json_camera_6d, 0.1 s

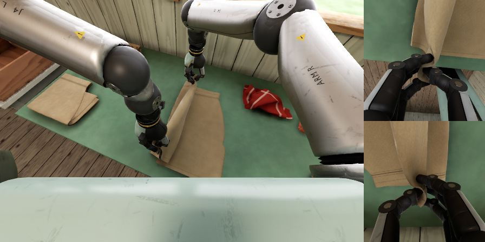R 60 -218 723, 0 50 87, -94 -30 17, 2, tips 0 -11 144, 23 -4 143, 0 9 147, -23 -3 143. L -92 78 494, -4 56 83, 94 31 -17, 0, tips 0 6 143, 23 5 143, 0 -12 149, -23 8 140. Base. Head 0 60. Camera 620, 0 -49 -87
{"right": {"position": [0.060, -0.218, 0.723], "rotation": [-0.346, 0.812, -0.470, -0.938, -0.299, 0.174], "gripper": 0.002, "thumb": [0.000, -0.011, 0.144], "index": [0.023, -0.004, 0.143], "middle": [0.000, 0.009, 0.147], "ring": [-0.023, -0.003, 0.143]}, "left": {"position": [-0.092, 0.078, 0.494], "rotation": [0.351, -0.770, 0.532, 0.936, 0.311, -0.167], "gripper": 0.000, "thumb": [0.000, 0.006, 0.143], "index": [0.023, 0.005, 0.143], "middle": [0.000, -0.012, 0.149], "ring": [-0.023, 0.008, 0.140]}, "base": [0.000, 0.000, 0.000], "head": [0.001, 1.051]}

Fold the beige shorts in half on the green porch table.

{"right": {"position": [0.067, -0.212, 0.728], "rotation": [-0.345, 0.812, -0.470, -0.939, -0.297, 0.174], "gripper": 0.000, "thumb": [0.000, 0.013, 0.130], "index": [0.023, -0.011, 0.139], "middle": [0.000, -0.010, 0.139], "ring": [-0.023, -0.009, 0.140]}, "left": {"position": [-0.077, 0.090, 0.501], "rotation": [0.352, -0.776, 0.524, 0.936, 0.308, -0.172], "gripper": 0.000, "thumb": [0.000, -0.015, 0.129], "index": [0.023, 0.011, 0.139], "middle": [0.000, 0.010, 0.139], "ring": [-0.023, 0.009, 0.140]}, "base": [0.000, 0.000, 0.000], "head": [0.002, 1.050]}
